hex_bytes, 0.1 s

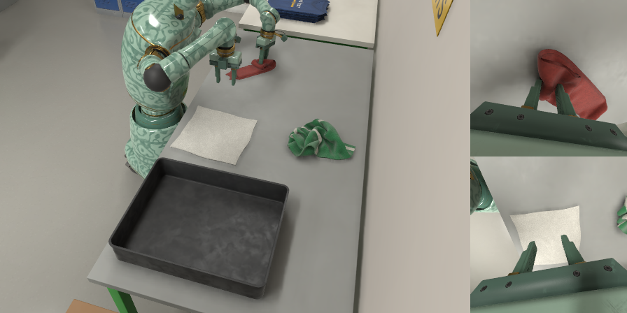R -27 862 1229, 0 100 0, 96 0 -27, 49. L 146 1039 1652, -11 98 -16, -54 -19 -82, 29. Base. Camera 1063, 1 72 69, 100 -1 0

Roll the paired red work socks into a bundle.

8008008008008008008D08028027FC7FC7F87FED4D800800800
